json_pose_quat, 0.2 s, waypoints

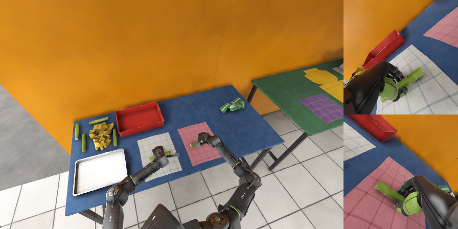R 588 -433 828, 9 2 -100, 100 -2 9, 21, tips 16 28 124, 21 64 126, 4 64 125, -12 64 121, -28 60 109. L 584 -118 832, 15 -1 -99, -99 4 -15, 21, tips 15 -28 124, 21 -64 126, 4 -64 125, -13 -63 122, -27 -60 109. Base. Camera 11 -23 1909, 64 -20 -74, -32 -95 -2
{"right": {"position": [0.588, -0.433, 0.828], "rotation": [0.025, 0.714, 0.698, 0.037], "gripper": 0.021, "thumb": [0.016, 0.028, 0.124], "index": [0.021, 0.064, 0.126], "middle": [0.004, 0.064, 0.125], "ring": [-0.012, 0.064, 0.121], "little": [-0.028, 0.060, 0.109]}, "left": {"position": [0.584, -0.118, 0.832], "rotation": [0.051, -0.690, 0.720, -0.054], "gripper": 0.021, "thumb": [0.015, -0.028, 0.124], "index": [0.021, -0.064, 0.126], "middle": [0.004, -0.064, 0.125], "ring": [-0.013, -0.063, 0.122], "little": [-0.027, -0.060, 0.109]}, "base": [0.000, 0.000, 0.000]}

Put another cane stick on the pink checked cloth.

{"right": {"position": [0.587, -0.433, 0.829], "rotation": [0.025, 0.710, 0.703, 0.037], "gripper": 0.007, "thumb": [0.017, 0.048, 0.118], "index": [0.020, 0.052, 0.122], "middle": [0.004, 0.059, 0.123], "ring": [-0.012, 0.063, 0.121], "little": [-0.028, 0.061, 0.109]}, "left": {"position": [0.584, -0.118, 0.828], "gripper": 0.007, "thumb": [0.015, -0.048, 0.118], "index": [0.021, -0.052, 0.122], "middle": [0.005, -0.060, 0.124], "ring": [-0.012, -0.060, 0.121]}}
